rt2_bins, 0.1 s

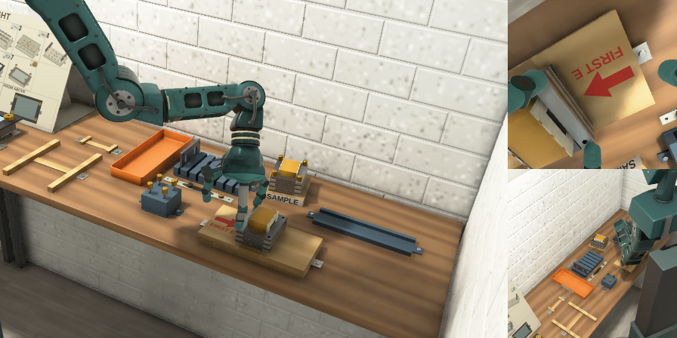R 429 -177 76, -2 5 -100, 49 87 3, 104, tips 0 -53 153, 61 35 152, -49 28 154. Base. Camera -199 -975 794, 55 66 -52, 80 -59 9

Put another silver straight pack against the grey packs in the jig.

0 128 128 128 128 128 128 101 128 128 128 128 128 128 128 128 128 128 128 128
